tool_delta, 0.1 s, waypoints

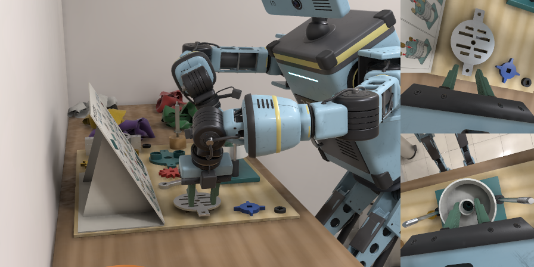R 76 449 1583, 42 91 8, 19 0 -98, 32. L 0 480 1249, -8 91 41, 98 0 19, 40. Base. Camera 536, 0 25 97, 100 1 0

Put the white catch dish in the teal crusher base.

R494500513500500501468 L499500500 B500500500
